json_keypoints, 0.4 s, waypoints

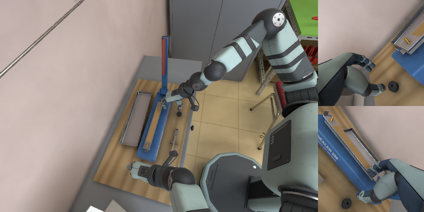R 529 -57 128, 0 1 -100, 97 24 0, 46, tips 12 10 104, 20 68 105, 6 69 105, -9 34 55. L 547 242 94, 26 1 -97, -95 -17 -26, 43, tips 13 -12 104, 20 -67 105, 6 -67 105, -9 -34 55. Base. Camera 374 297 734, 30 -46 -83, -90 -42 -9
{"right": {"points": [528.2, -57.7, 248.0, 496.5, -64.7, 127.9, 560.5, -49.0, 128.2], "thumb": [12.4, 9.8, 104.4], "index": [19.7, 68.1, 105.3], "middle": [5.6, 68.6, 105.1], "ring": [-8.7, 34.0, 54.8]}, "left": {"points": [515.5, 241.1, 209.6, 516.8, 236.8, 85.6, 576.8, 247.5, 101.8], "thumb": [12.8, -11.6, 104.4], "index": [20.2, -67.2, 105.3], "middle": [5.6, -67.2, 104.8], "ring": [-8.8, -33.6, 54.6]}, "base": [0.0, 0.0, 0.000]}

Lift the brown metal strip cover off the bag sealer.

{"right": {"points": [574.0, 18.2, 251.7, 541.1, 12.3, 131.7, 606.2, 25.1, 131.6], "thumb": [12.5, 9.3, 104.3], "index": [19.7, 67.9, 105.3], "middle": [5.6, 68.8, 105.2], "ring": [-8.7, 34.0, 55.0]}, "left": {"points": [506.6, 239.9, 221.9, 519.0, 236.4, 98.6, 576.4, 248.4, 119.8], "thumb": [12.1, -11.6, 104.4], "index": [20.1, -67.1, 105.3], "middle": [5.5, -67.2, 104.8], "ring": [-8.9, -34.1, 54.3]}, "base": [-0.1, 0.3, 0.001]}
